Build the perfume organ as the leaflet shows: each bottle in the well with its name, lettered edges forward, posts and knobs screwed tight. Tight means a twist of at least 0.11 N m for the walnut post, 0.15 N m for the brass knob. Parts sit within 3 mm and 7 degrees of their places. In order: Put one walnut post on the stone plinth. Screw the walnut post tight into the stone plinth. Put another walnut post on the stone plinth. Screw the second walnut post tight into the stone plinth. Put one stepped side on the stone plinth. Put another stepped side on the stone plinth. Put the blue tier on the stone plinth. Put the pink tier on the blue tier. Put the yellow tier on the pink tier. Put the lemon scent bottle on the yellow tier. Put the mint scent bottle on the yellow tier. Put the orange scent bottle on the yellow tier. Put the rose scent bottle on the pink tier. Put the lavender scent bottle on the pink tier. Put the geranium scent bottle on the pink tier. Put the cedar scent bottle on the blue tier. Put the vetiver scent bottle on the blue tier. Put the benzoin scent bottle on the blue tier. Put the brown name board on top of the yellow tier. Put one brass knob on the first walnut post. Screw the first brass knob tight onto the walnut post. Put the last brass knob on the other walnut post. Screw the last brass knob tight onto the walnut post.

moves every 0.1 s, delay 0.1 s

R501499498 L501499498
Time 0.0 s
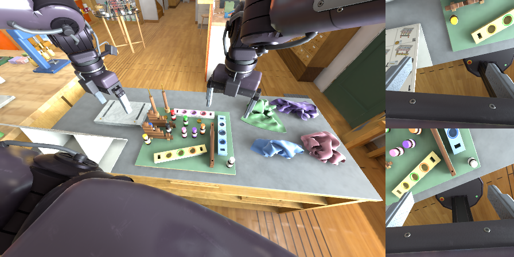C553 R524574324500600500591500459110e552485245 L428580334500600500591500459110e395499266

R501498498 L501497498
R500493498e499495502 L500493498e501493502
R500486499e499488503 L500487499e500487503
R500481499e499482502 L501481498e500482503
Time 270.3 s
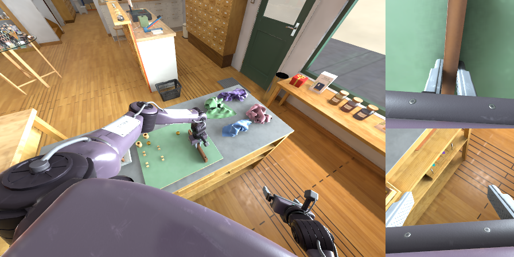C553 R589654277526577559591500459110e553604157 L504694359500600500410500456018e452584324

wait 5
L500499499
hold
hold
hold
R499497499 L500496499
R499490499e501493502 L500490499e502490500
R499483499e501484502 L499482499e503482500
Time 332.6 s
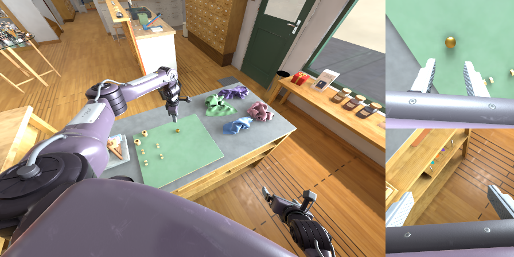C553 R589655277526577559591500459110e553603157 L469655387500600500493500400041e429567328

R500520499e501522502 L499520498e502520501
R500519499e501522502 L500519498e502520501
R500520499e501522502 L500518499e502521500
R500518499e501522502 L500516499e502520501
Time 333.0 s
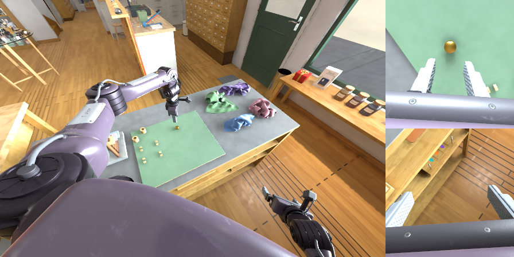C553 R589655277526577559591500459110e553603157 L469655386500600500493500400041e429567328

R500513499e501521501 L500512498e501517501
Re501512501 L500505499
hold
hold
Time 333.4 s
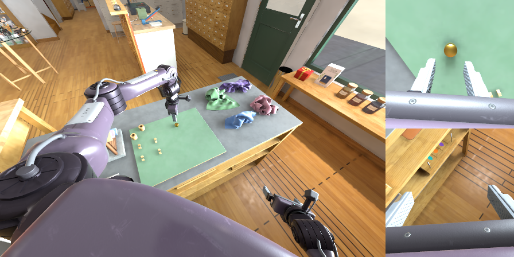C553 R589653277526577559591500459110e553604157 L469653387500600500493500400041e429567328

hold
L500500498
hold
L500507498
L500515498500501500500
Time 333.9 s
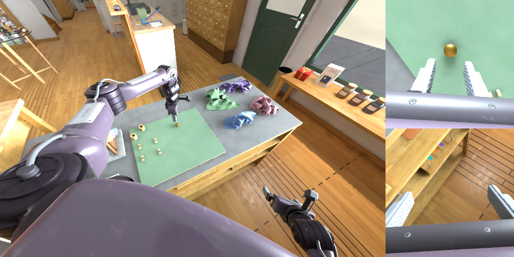C553 R589653277526577559591500459110e553604157 L469653386500600500493500400041e429567328

L500522498
L500526498
L499527498
L500524499
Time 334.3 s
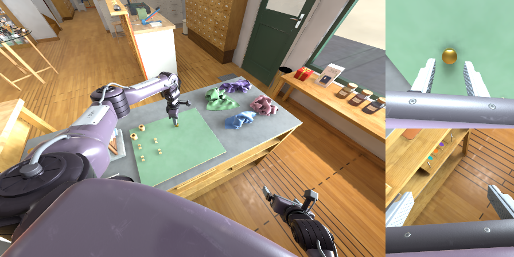C553 R589653277526577559591500459110e553604157 L469663386500600500492500400041e431571327

L500519499
L500514498
L499507499
L500502499
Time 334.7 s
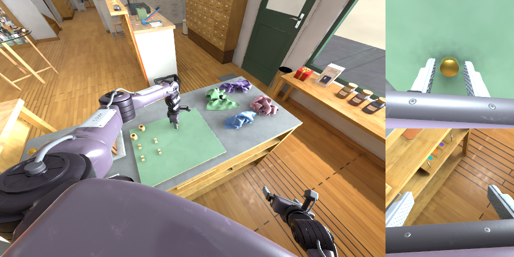C553 R589653277526577559591500459110e553604157 L469672386500600500492500400041e435575327

hold
L500499498500500500460
hold
hold
hold
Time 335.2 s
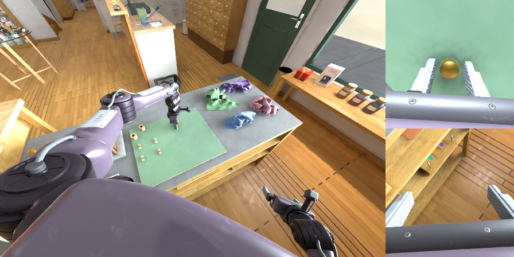C553 R589653277526577559591500459110e553604157 L469673386500600500492500400041e435576327

hold
hold
hold
hold
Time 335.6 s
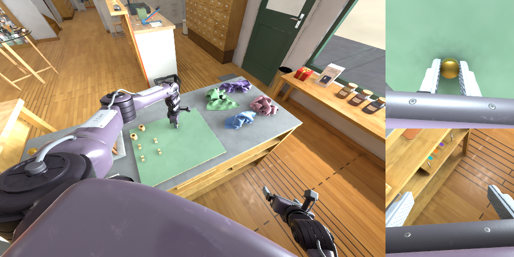C553 R589653277526577559591500459110e553604157 L469673386500600500492500400026e435576327

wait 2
R500499499 L500498499
R500495499e500497502 L500494499e502495500
R500488499e500490502 L501487499e501488500
R500481498e501484501 L500480499e501482500
R500476498e501482501 L500475498e500479501
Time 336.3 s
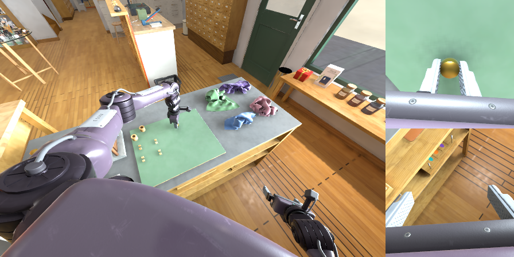C553 R589653277526577559591500459110e553605157 L469672386500600500492500400026e435576327

R500477498e501482502 L500475498e500479501
R500480499e501483502 L500478499e502480500
R500481499e501483502 L500479499e503481500
R500481499e501483502 L500479499e502481500
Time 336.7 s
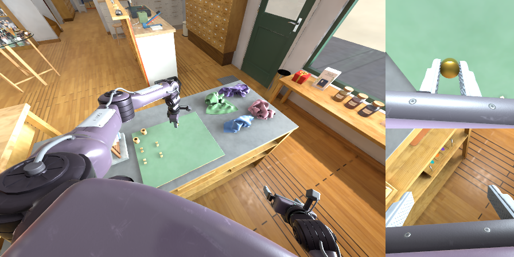C553 R589651277526577559591500459110e553605157 L469671386500600500492500400026e434576327

R500482499e501483502 L500481498e502482500
R500481499e501483502 L500481498e503482500
R500481499e501482502 L500481499e503482500
R500480499e501482502 L500479499e503481500
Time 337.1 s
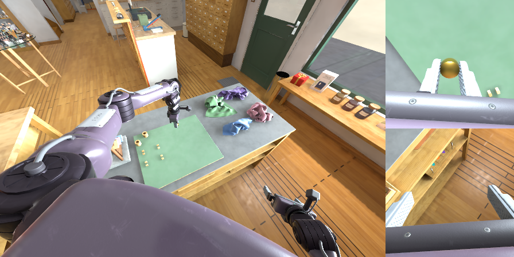C553 R589651277526577559591500459110e553605157 L469671386500600500492500400026e434576327

R500480498e500482502 L500479498e502480500
R500481498e500482502 L500480498e502480500
R500482499e501482502 L500481499e503481500
R500486499e501482502 L500485499e505483500
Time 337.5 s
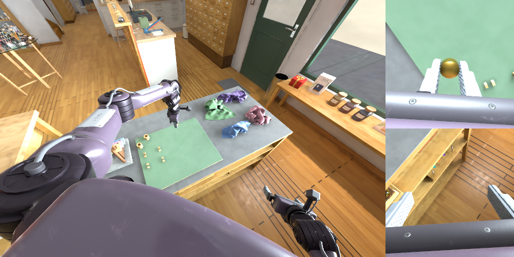C553 R589652277526577559591500459110e553605157 L469671386500600500492500400026e434576327

R500492499e501489502 L500492498e505490500
hold
hold
hold
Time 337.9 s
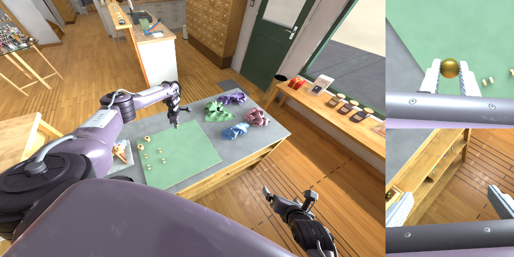C553 R589653277526577559591500459110e553604157 L469673386500600500492500400026e435575327

L500497499
hold
L499492497500499500500
L496483496500497500500
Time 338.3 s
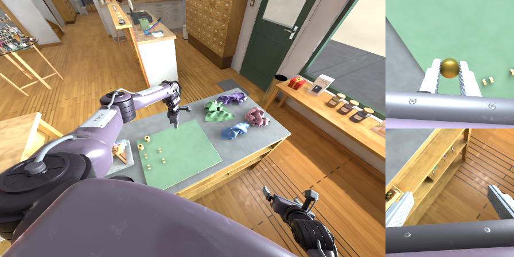C553 R589653277526577559591500459110e553604157 L469672386500600500492500400026e435575327

L488477492500492499500
L478476484500485499500
L469479478500478500500
L465482476500474500500
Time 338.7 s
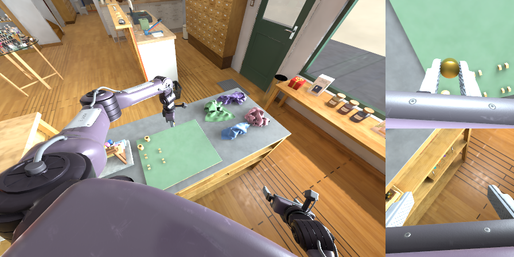C553 R589653277526577559591500459110e553604157 L462663381500600501510500400026e423572324

L463483475499473500500
L463482474499473500500
L464481474499473500500
L464481474500472500500
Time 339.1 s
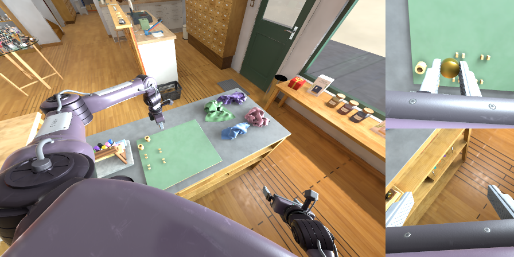C553 R590653277526577559591500459110e553604157 L446655371500600500549500413026e405569316

L463482474500472500500
L462482474499473500500
L463482474499473499500
L463483474500473499500
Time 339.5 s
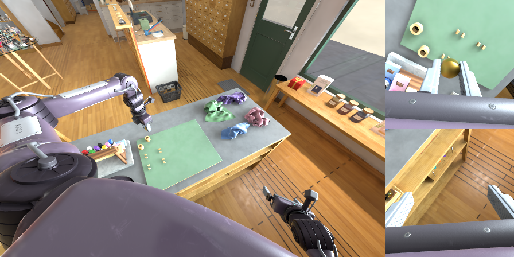C553 R590653277526577559591500459110e553604157 L429648360500600500581500441026e390562304

L463486475500473500500
L463489474499473500500
L463492474499473500500
L463495475500472500500
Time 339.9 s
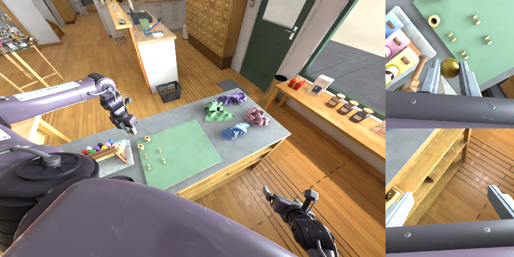C553 R590653277526577559591500459110e554604157 L414643350500600500597500474026e380551290

L463499475500473500500e491480471
L464502474500474500500e493483472
L467503477500476500500e495487476
L472503480500479500500
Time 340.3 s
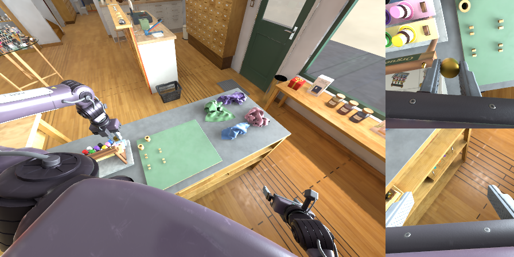C553 R590653277526577559591500459110e554605158 L396643338500600500598500521026e376541277

L479503485500484500500
R501500499 L486503489500490500500
L492501493500494500500
hold
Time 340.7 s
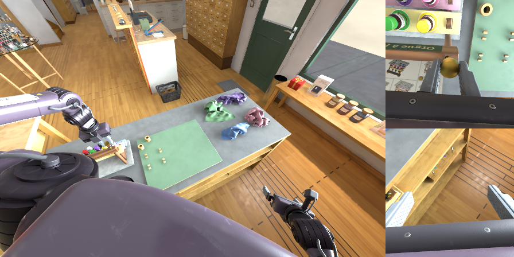C553 R590653277526577559591500459110e554605158 L387645333501600500591499541026e375538270

hold
hold
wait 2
L500501498
L501504498500500501500
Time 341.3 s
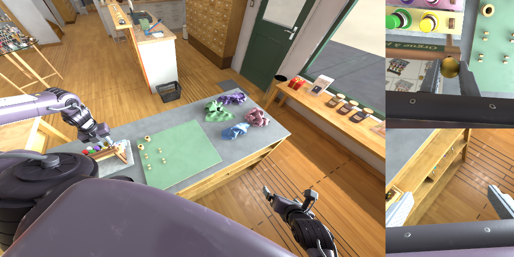C553 R590653277526577559591500459110e554605158 L387645333501600500591499542026e375537270

L501504498
L501503498
L501503498
L501504498
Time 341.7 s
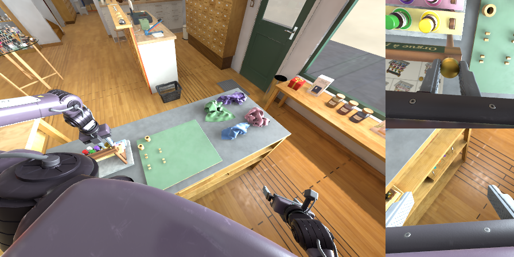C553 R590653277526577559591500459110e554605158 L387647332500600500591500542026e375538271

L501504498
L501503499
L500503499
L500504499
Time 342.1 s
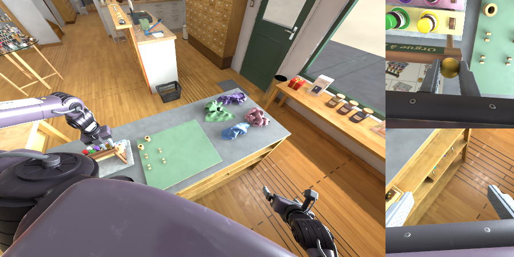C553 R590653277526577559591500459110e554605158 L387649332500600500591500542026e376539272

L500504499
L500503499
L500502499
hold
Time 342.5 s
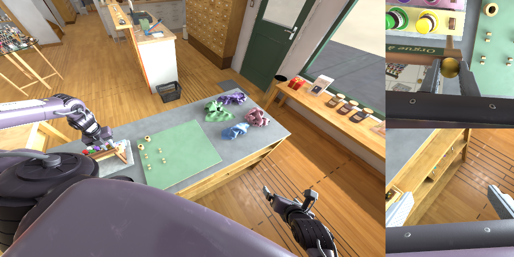C553 R590653277526577559591500459110e554605158 L387651332500600500591500542026e375539273

L500499499
hold
hold
hold
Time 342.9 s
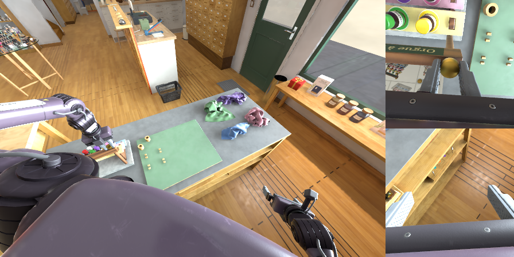C553 R590653277526577559591500459110e554605158 L387651332500600500591500542026e376539272

hold
hold
L500499499501522500500
L500499499501545500500
L500499499500552501500
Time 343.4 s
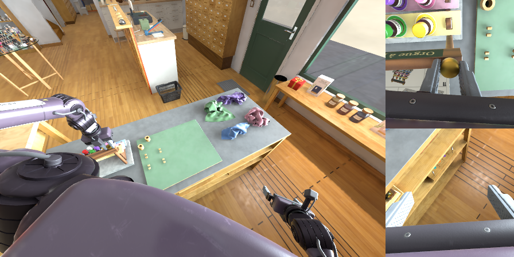C553 R590653277526577559591500459110e554605158 L387651332500600500598500520026e376538272

L500499499500552501500
L500499499501552500500
L500499499501553500500
L501499499501553501500e501498502
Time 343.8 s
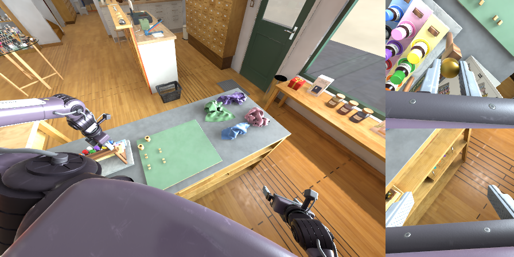C553 R590653277526577559591500459110e554605158 L387651332500600500582500443026e376536274

L501499499500552501500
L501499499500552500500
L501499499501552500500
L501499499501553500500
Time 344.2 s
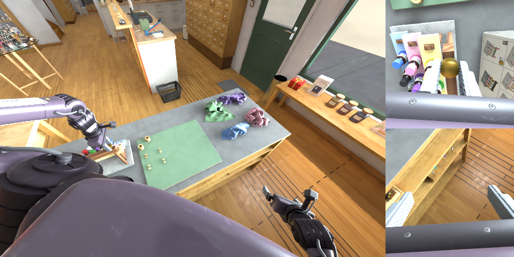C553 R590653277526577559591500459110e554605158 L387651332500600500516500401026e377535275

L501499499501553500500
L501499499501552500500
L501499499501552500500e501498501
L501499498501553500500
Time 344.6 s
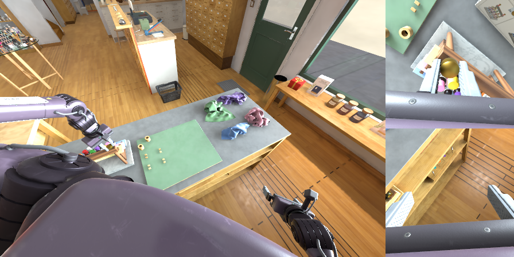C553 R590654277526577559591500459110e554605158 L387651332500600500440500420026e378532277

L500499498501553500500
L500499498500553500500
L501499498500552500500
L500499498500552500500
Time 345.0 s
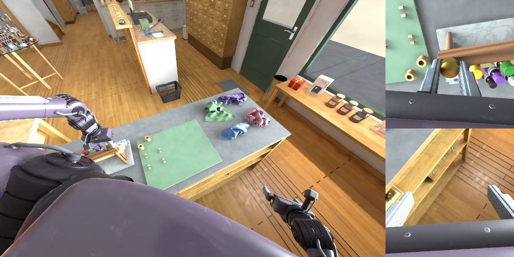C553 R590653277526577559591500459110e554605158 L387651332500600500401500489026e379530278

L500499498500553500500
L500499498500553500500
L500499498500552500500e502497503
L500499498500552500500
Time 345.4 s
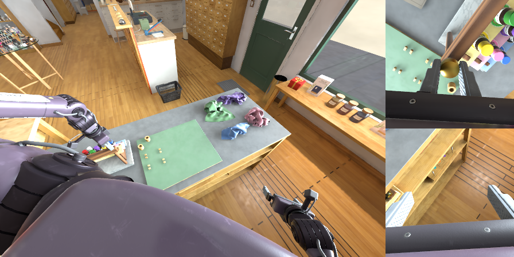C553 R590653277526577559591500459110e554605158 L387651332500600500424500565026e381527280

L500499498500552501500
L500499498500553501500
L500499498500550500510
L500499498500531500509
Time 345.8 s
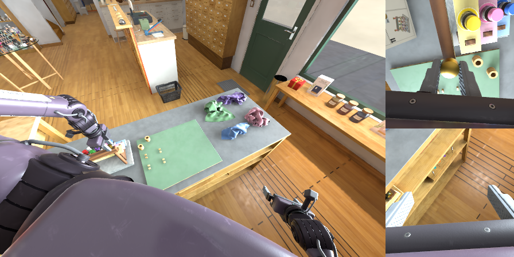C553 R590653277526577559591500459110e554605158 L387651332500600500493500600026e382525282

L500499499500511500500
hold
hold
L500499498
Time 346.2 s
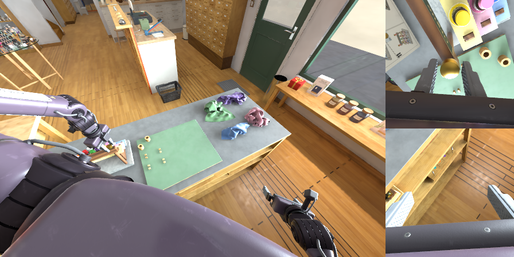C553 R590653277526577559591500459110e554605158 L387651332500600500512500599035e383524283

hold
L501499499
hold
hold
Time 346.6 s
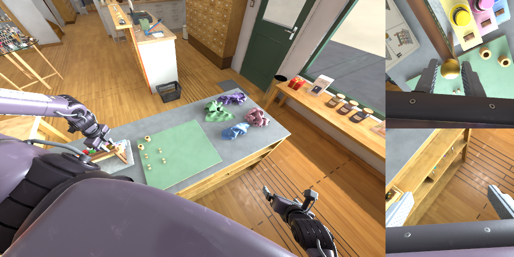C553 R590653277526577559591500459110e554605158 L387651332500600500512500599035e383524283

hold
L500499498500478500500
L501499499500455500500
L501499499500448500500
L500499499500448500500
